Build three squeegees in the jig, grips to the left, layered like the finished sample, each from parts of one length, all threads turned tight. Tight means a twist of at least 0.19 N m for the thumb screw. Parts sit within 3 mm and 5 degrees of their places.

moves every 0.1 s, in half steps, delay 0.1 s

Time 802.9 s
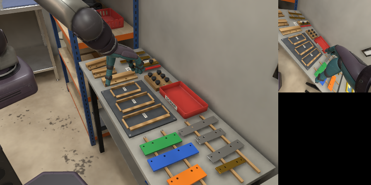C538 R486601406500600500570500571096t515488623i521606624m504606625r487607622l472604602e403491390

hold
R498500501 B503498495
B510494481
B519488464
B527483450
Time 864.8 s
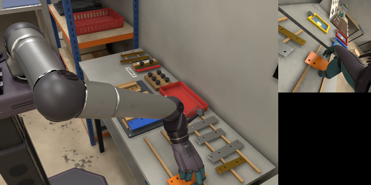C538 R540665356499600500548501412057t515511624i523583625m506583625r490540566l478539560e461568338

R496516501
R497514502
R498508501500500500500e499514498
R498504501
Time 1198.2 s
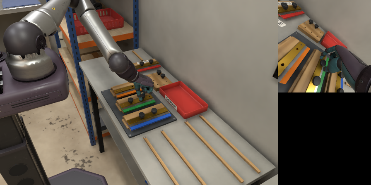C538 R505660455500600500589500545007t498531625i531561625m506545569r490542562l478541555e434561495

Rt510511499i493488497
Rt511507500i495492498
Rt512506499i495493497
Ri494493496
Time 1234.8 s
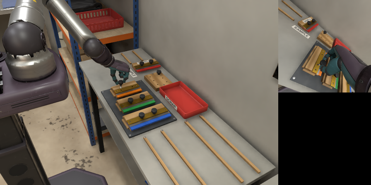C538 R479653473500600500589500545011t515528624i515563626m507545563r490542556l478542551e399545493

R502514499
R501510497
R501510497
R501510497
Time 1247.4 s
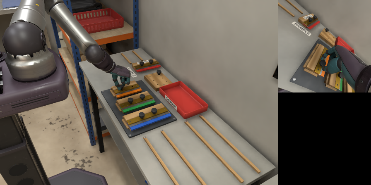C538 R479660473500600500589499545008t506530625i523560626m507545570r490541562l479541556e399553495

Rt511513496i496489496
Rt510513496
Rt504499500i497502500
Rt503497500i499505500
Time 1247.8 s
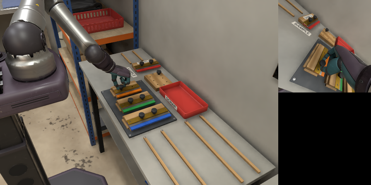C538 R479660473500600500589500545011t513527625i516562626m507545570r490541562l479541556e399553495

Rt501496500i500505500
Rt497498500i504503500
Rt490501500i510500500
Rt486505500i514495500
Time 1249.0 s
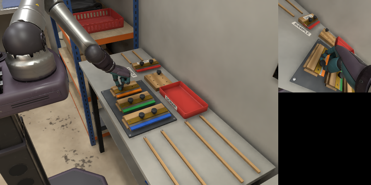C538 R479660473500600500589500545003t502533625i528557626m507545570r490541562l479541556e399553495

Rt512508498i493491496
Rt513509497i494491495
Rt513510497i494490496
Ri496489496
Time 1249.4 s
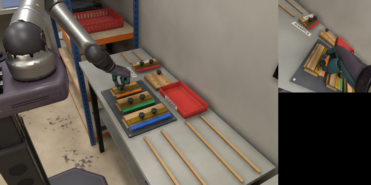C538 R479660473500600500589499545008t506529625i522560626m507545570r490541562l479541556e399553495

Rt510513496i497489496
R499500498t505500500i497501500
Rt503498500i498504500
Rt502496500i499505500
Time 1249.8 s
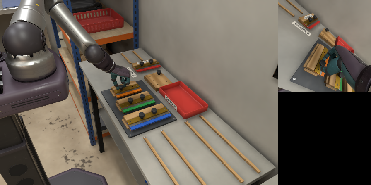C538 R479660473500600500589500545012t514527625i516562626m507545570r490541562l479541556e399553495

Rt499497500i502504500
Rt493499500i508501500
Rt487504500i513497500
Rt485507500i513493500
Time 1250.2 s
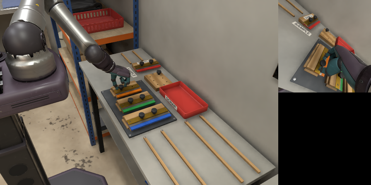C538 R479660473500600500589500545018t513523625i518567626m507545570r490541562l479541556e399553495

Rt491509499i508492499
Rt500510499i500490498
Rt508512499i494488497
Rt510512499i493488497
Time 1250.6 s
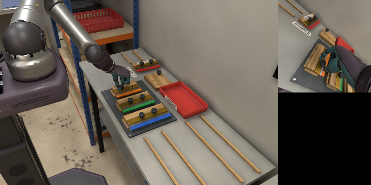C538 R479660473500600500589500545005t500532624i530558625m507545570r490541562l479541556e399553495

Rt511507500i495491498
Rt511507499i495492497
Rt511507498i494492496
Rt512508498i493491496
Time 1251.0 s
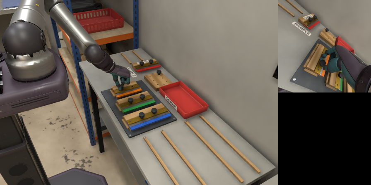C538 R479660473500600500589499545003t503533625i528557626m507545570r490541562l479541556e399553495

Rt512509498i493491496
Rt512510497i494490496
Rt512512497i495490496
Rt511513496i497489496
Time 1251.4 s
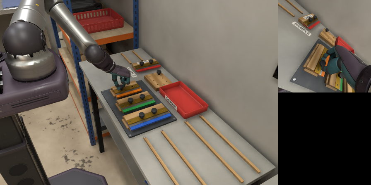C538 R479660473500600500589500545010t508528625i521561626m507545570r490541562l479541556e399553495

hold
Rt503499500i498502500
Rt501496500i499505500
Rt500496500i500505500
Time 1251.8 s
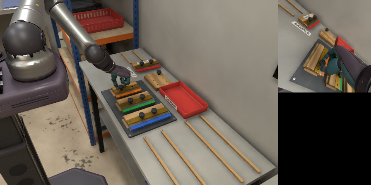C538 R479660473500600500589500545012t515527625i516562626m507545570r490541562l479541556e399554495

Rt495498500i505503500
Rt489502500i511499500
Rt485506500i514494500
Rt489508499i511492499
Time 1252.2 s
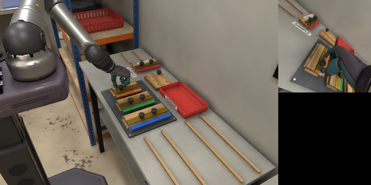C538 R479660473500600500589500545017t510523625i521566626m507545570r490541562l479541556e399553495

Rt497509499i504491499
Rt505511499i496489498
Rt510513499i493487497
Rt511508500i494491497
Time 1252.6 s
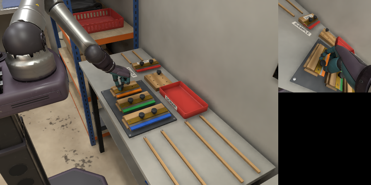C538 R479660473500600500589500545003t501533624i530556625m507545570r490541562l479541556e399553495

Ri494492497
Rt511507499
Rt512508498i494492496
Rt512509497i494491495
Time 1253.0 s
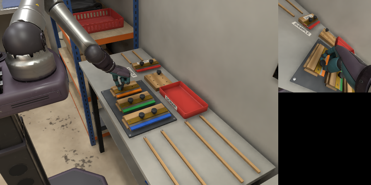C538 R479660473500600500589500545004t503532625i527557626m507545570r490541562l479541556e399553495

Rt512510497i493491496
Rt512511497i494490496
Rt511512496i495489496
Rt510513496
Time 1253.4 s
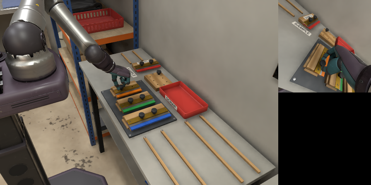C538 R479660473500600500589500545010t509528625i520561626m507545570r490541562l479541556e399553495

Rt504500500i497501500
Rt502497500i499504500
Rt501496500i500505500
Rt498497500i503504500
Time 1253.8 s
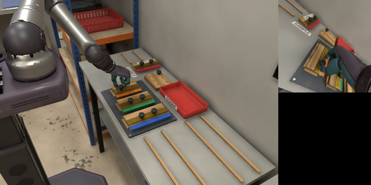C538 R479660473500600500589500545014t514525625i515563626m507545570r490541562l479541556e399553495

Rt491500500i509501500
Rt486505500i513496500
Rt486508500i513493500
Rt493509499i507492499
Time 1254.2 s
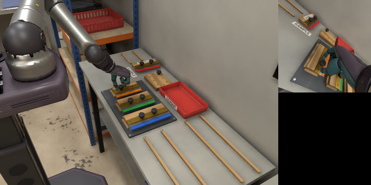C538 R479660473500600500589500545016t507524625i524566626m507545570r490541562l479541556e399553495

Rt502511499i499490498
Rt509512499i493487497
Rt510512499i493488497
Rt511507499i494491497
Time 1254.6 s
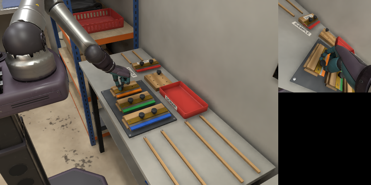C538 R479660473500600500589500545002t501533624i529556625m507545570r490541562l479541556e399553495

Rt511507499
Rt512507498i494492496
Rt512508498i494492496
Rt512509497i493491496
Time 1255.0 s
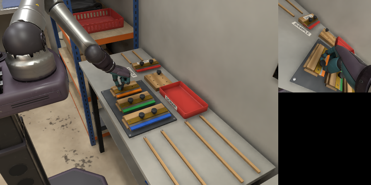C538 R479660473500600500589499545005t503531625i527557626m507545570r490541562l479541556e399553495

Rt513510497i494490496
Rt512512497i495490496
Ri497489496
hold
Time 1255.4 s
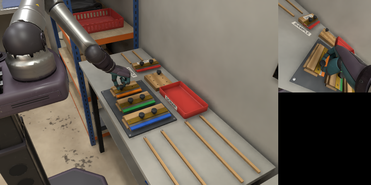C538 R479660473500600500589499545011t510527625i519561626m507545570r490541562l479541556e399553495

Rt503498500i498503500
Rt503496499i499506500
Rt501496499i501505500
Rt494499500i506502500
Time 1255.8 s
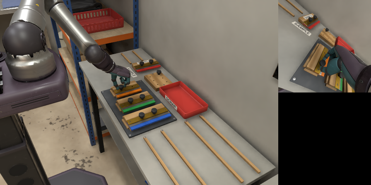C538 R479660473500600500589500545014t514525625i516564626m507545570r490541562l479541556e399553495

Rt487503500i511497500
Rt485507500i514494500
Rt490508500i510493500
Rt498509500i502491499
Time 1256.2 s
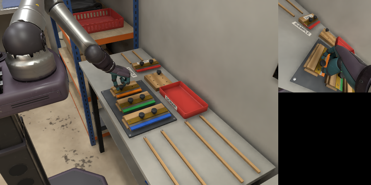C538 R479660473500600500589500545013t503526624i527564626m507545570r490541562l479541556e399553495

Rt507511499i495488497
Rt510512498i492487496
Rt511507499i494491497
hold
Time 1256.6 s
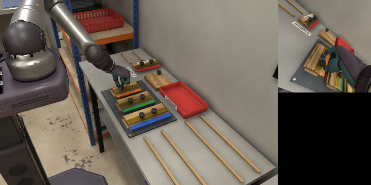C538 R479660473500600500589500545002t501534624i529556625m507545570r490541562l479541556e399553495

Rt511507499i495492496
Rt511508498i494492496
Rt512509498i493491496
Rt513510497i494491496
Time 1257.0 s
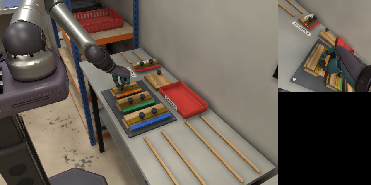C538 R479660473500600500589500545006t504531624i525559626m507545570r490541562l479541556e399553495

Rt512511497i495490496
Rt511512496i496489496
Rt510513496
Rt504499500i498502500
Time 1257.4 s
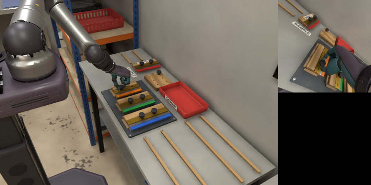C538 R479660473500600500589500545011t511528625i517561626m507545570r490541562l479541556e399554495

Rt502496500i499505500
Rt501496500i500505500
Rt497498500i505503500
Rt490501500i510499500
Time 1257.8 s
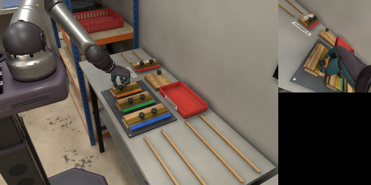C538 R479660473500600500589500545016t515524625i515565625m507545570r490541562l479541556e399553495

Rt486505500i514495500
Rt487508500i512493500
Rt494509500i505492500
Rt503511499i497490498
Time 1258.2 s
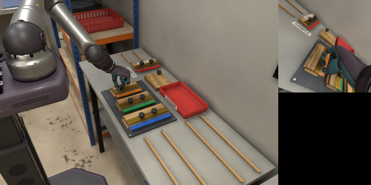C538 R479660473500600500589500545012t501527625i529562626m507545570r490541562l479541556e399553495

Rt510513498i493487496
Rt512508499i494490497
hold
Rt511507499i494491497
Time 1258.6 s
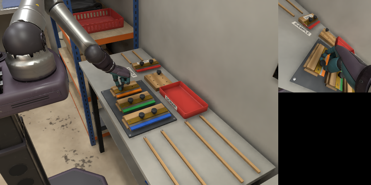C538 R479660473500600500589500545002t502534624i529556625m507545570r490541562l479541556e399553495

R499500498t511507498
Rt512508498i493491496
Rt513509497i494491495
Rt513510497i494491495
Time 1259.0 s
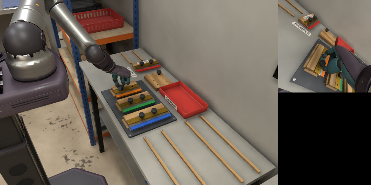C538 R479660473500600500589499545006t504530624i525558626m507545570r490541562l479541556e399554495

Rt512512497i495490496
Rt511513497
Rt505500500i496501500
Rt503498500i498503500
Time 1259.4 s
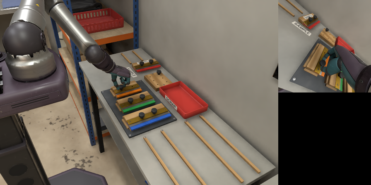C538 R479660473500600500589500545011t512527625i517562626m507545570r490541562l479541556e399554495

Rt502496500i499505500
Rt499497500i502504500
Rt493499500i508501500
Rt487504500i513497500
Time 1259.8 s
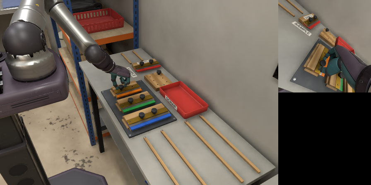C538 R479660473500600500589500545017t515524625i516566626m507545570r490541562l479541556e399554495

Rt486507500i514493500
Rt491508500i508492500
Rt500510499i500491498
Rt508512499i494488497
